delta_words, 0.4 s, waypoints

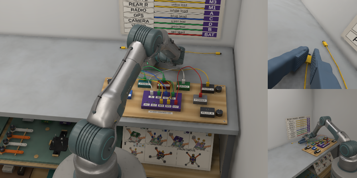R -33 1165 1612, -77 36 52, 53 -10 84, 10. Base. Camera 1964, -2 65 76, 100 3 0

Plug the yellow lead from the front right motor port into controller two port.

R right 44 up 89 near 76 tipnear 14 cw 14 tipright 18 close 10 B500500500
